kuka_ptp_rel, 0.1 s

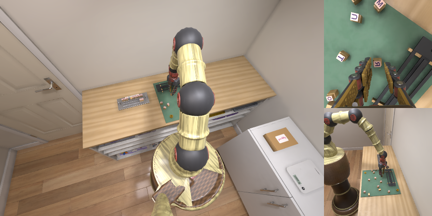R joints 36 37 33 81 0 29 -138, 516 -349 64, -1 0 -100, 98 21 0, 28. Torso joints 402. Base. Camera 31 145 1016, 38 -30 -88, -62 -79 0

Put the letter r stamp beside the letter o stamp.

; hold
